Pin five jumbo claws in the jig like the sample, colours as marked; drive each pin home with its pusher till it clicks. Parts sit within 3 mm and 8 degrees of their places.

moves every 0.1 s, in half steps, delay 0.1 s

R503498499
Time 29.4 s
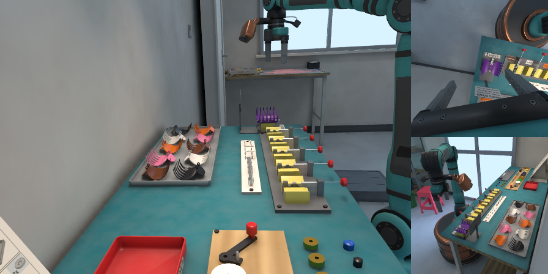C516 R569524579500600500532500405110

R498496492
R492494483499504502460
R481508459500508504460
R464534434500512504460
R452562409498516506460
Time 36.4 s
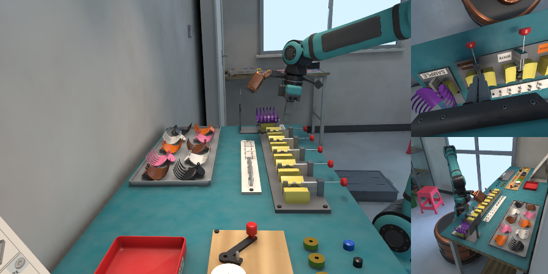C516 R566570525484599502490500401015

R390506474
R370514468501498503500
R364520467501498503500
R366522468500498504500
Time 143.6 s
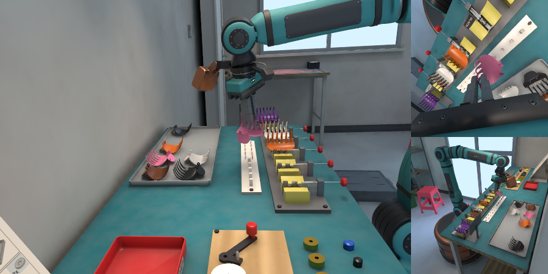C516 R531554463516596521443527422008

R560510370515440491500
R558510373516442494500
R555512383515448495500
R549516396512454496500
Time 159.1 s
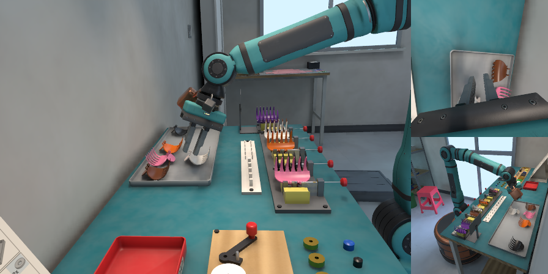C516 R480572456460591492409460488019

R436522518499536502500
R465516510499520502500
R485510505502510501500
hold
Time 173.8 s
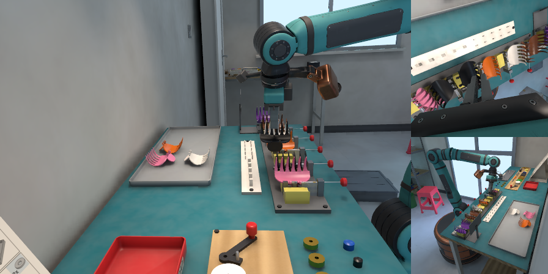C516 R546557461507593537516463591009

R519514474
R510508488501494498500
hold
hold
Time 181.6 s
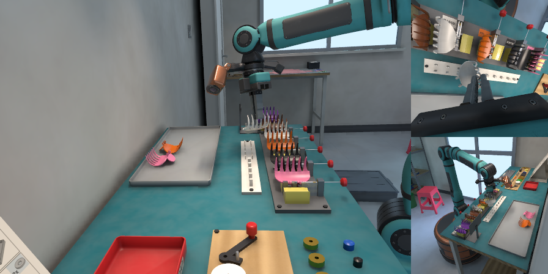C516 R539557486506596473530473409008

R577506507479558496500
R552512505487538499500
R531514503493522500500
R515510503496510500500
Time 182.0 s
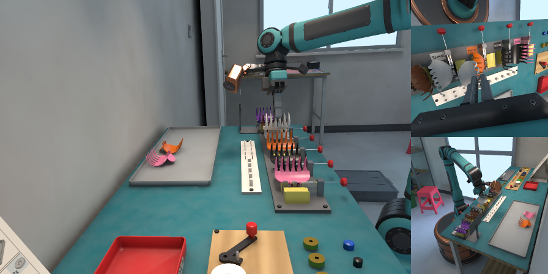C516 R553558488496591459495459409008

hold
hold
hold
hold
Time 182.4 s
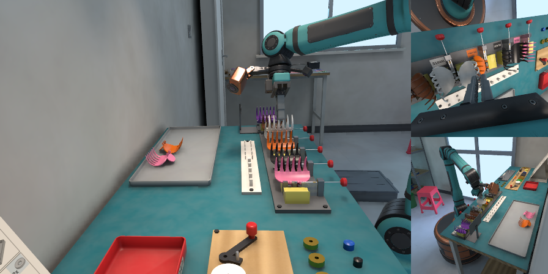C516 R554560488495591458492458410008

R502506501
R502516501
R502530504
R502540504
R502544504
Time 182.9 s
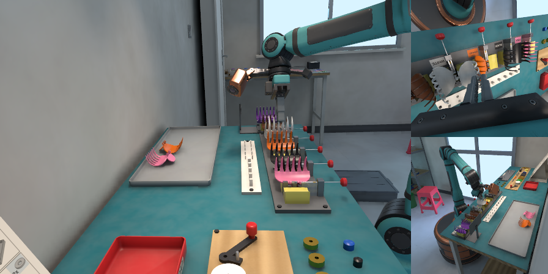C516 R554563488495591458492458410008

R503540502
R502528501
R502518501
R502508501
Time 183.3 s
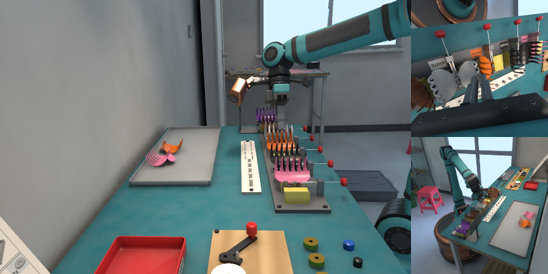C516 R554569489495591458492458410008

hold
hold
hold
R503498499500500500510
R503498499500500500507
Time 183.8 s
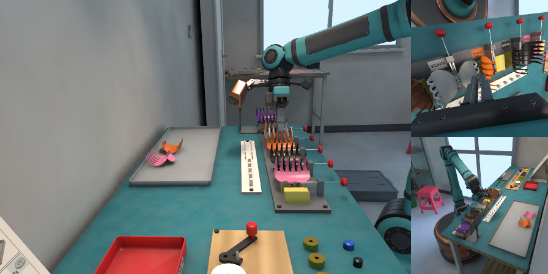C516 R554570489495591458492458410008

hold
hold
R502496501
R502482504
R496470509499504502510
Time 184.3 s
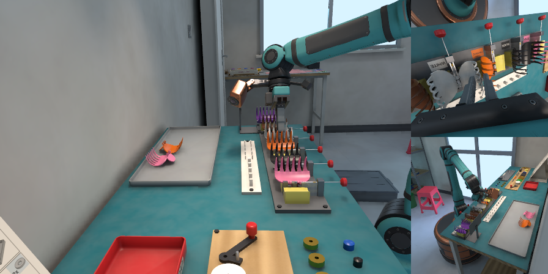C516 R554569489496591458492458410015

R469464515500520500504
R433472523500540500500
R395486530501560498500
R371500533498574499500
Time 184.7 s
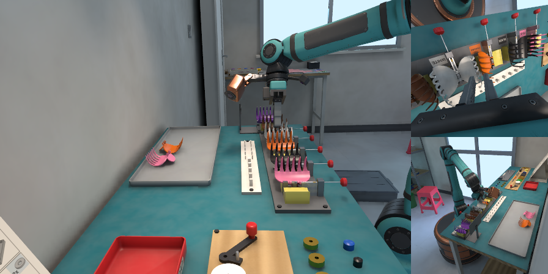C516 R548565492490591459481458411019

R357510536498584499500
R352514537498588499500
R350514536500590500500
R349514538500590500500
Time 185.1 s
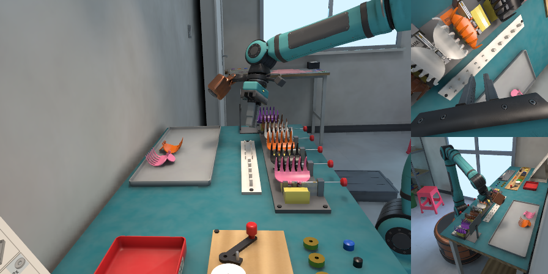C516 R526567498475591466444458429019

R347514537500590500500
R347514537499588502500
R350514536499588502500
R354514534499586502500
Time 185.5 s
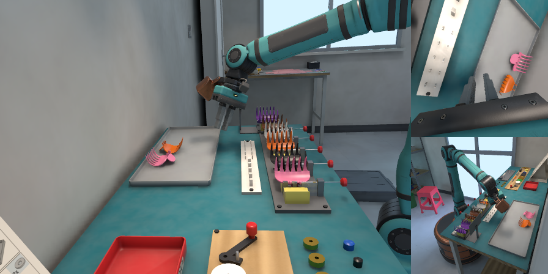C516 R502569504463591481416459464019

R369518529499578502500
R388520525499566502500
R421520518499546502500
R452520512499530502500
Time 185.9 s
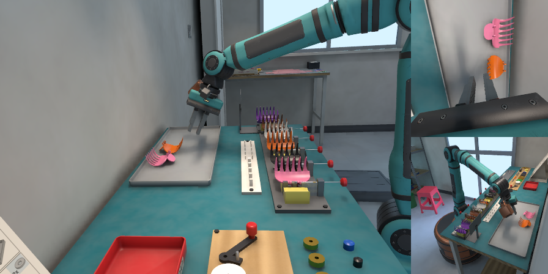C516 R481573509459591497409459501019

R475512505
hold
R497500501502502501500
hold
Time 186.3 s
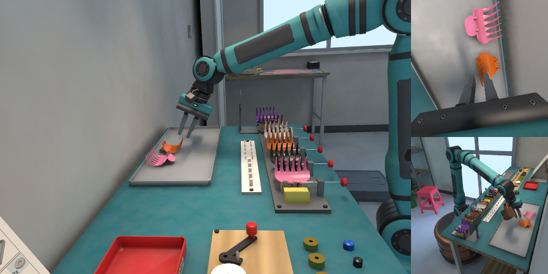C516 R476575510458591501410459510019

hold
hold
R499506497
R495514497
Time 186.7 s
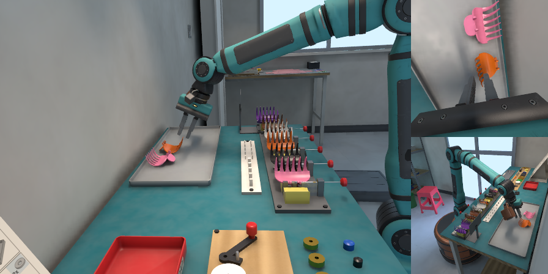C516 R476575510458591501410458510019

R489526498
R484532499
R487530499
R491522499
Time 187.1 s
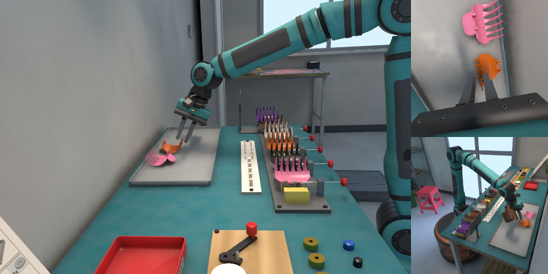C516 R474580510458591501410458510019

R496514500
R498508499
hold
R501500498
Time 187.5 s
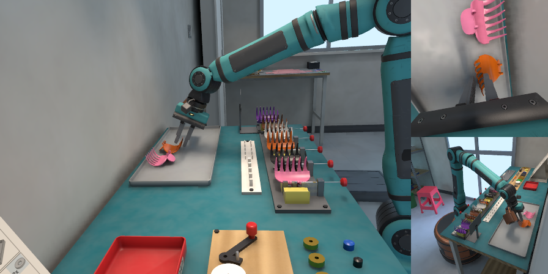C516 R473582510458591501410458510019

hold
hold
R501498498501500498481
hold
hold
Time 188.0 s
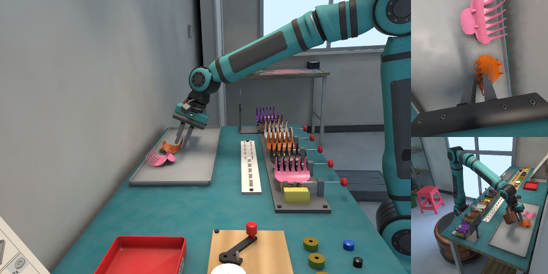C516 R473582510459591502409459509009

hold
R503490499
R504476498500502500500
R512450493498506499500
R523418486499512494500
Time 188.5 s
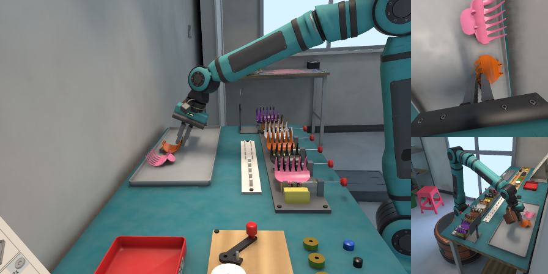C516 R473581510459591502409459510009

R546400473499524487500
R570396457497538479500
R595408442493550474500
R610426433489560469500
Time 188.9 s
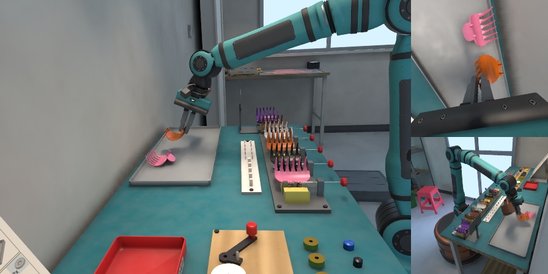C516 R478568506464593505409464520009

R619446427486566467500
R626462424482570465500
R628474421478570464500
R630484420474570466500
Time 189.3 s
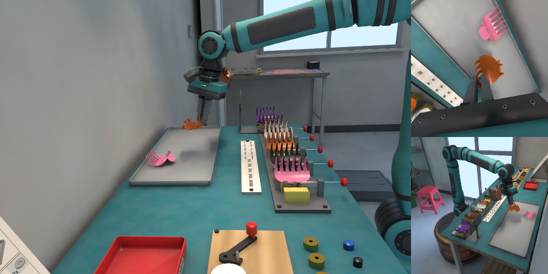C516 R498558494485599507419484557009

R630490420472570470500
R630496420470572473500
R632498418466572475500
R632498418464572479500
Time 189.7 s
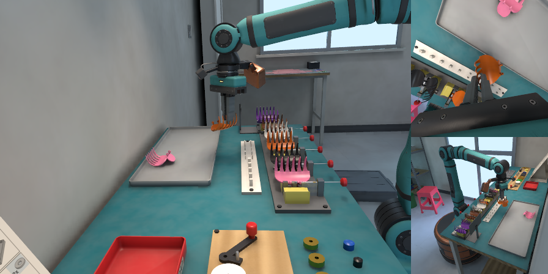C516 R518557481500600495447505584009

R630498420461570482500
R627500422461570487500
R616502428463564490500
R601508437467556495500
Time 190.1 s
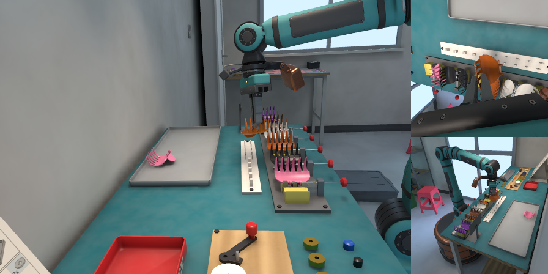C516 R538557469503597474484526595009

R579512451475544498500
R555516467482530498500
R532514480
R515510491496508500500
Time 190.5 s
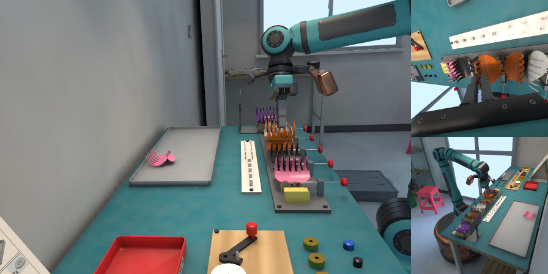C516 R550559461496592462506539592009

hold
hold
R502498501
hold
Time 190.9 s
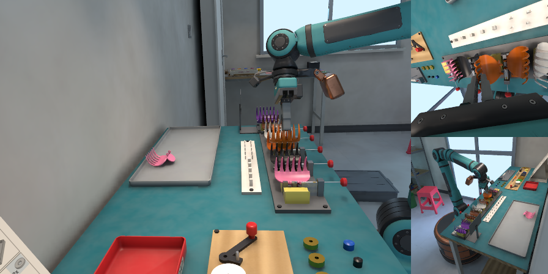C516 R551560460496592461509540591009

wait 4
R501498503
hold
hold
hold
R503506502
R503516502501500498500
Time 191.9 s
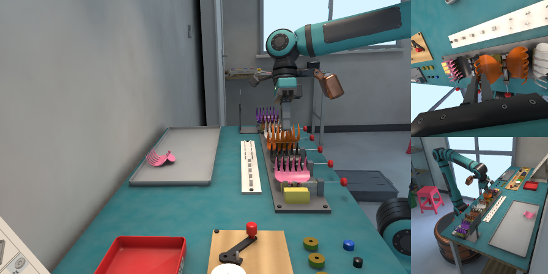C516 R551560461496592461509540591009

R502530504
R502540504
R502544504
R502540504
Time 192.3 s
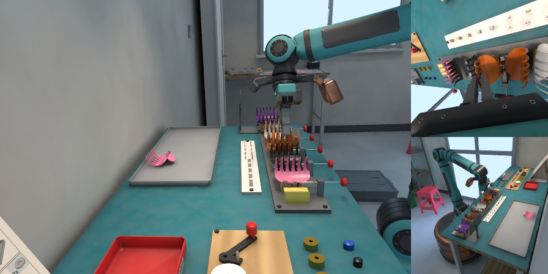C516 R551566461496592461509539592009

R502530504
R502518501
R502508501
hold
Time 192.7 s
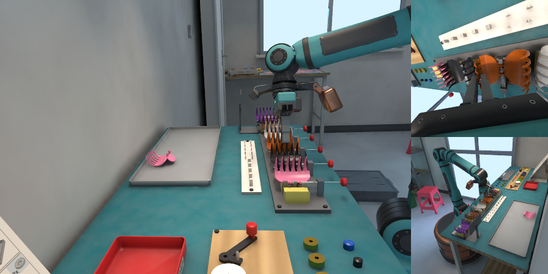C516 R551570461496592461509539592009

R502500501
hold
hold
R502498501500500500510
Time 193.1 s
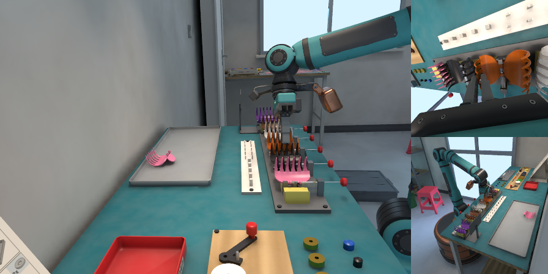C516 R551570461496592461509539592009

R502498501500500500507
hold
R502488504
R501474506
